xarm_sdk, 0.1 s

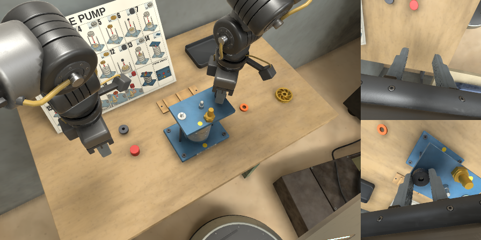R 480 -58 184, 0 0 -100, -71 70 0, 28. L 480 260 226, 0 0 -100, -100 0 0, 44. Camera 200 243 739, 41 -27 -87, -50 -87 3
right.set_servo_cartesian([479.7, -58.3, 184.4, 179.9, -0.2, -134.6])
right.set_gripper_position(219)
left.set_servo_cartesian([480.2, 260.4, 226.0, -179.9, -0.2, -89.8])
left.set_gripper_position(339)

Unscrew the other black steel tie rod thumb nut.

right.set_servo_cartesian([479.8, -57.1, 184.2, 179.9, -0.2, -108.3])
right.set_gripper_position(138)
left.set_servo_cartesian([480.4, 260.6, 225.8, -179.9, -0.1, -89.7])
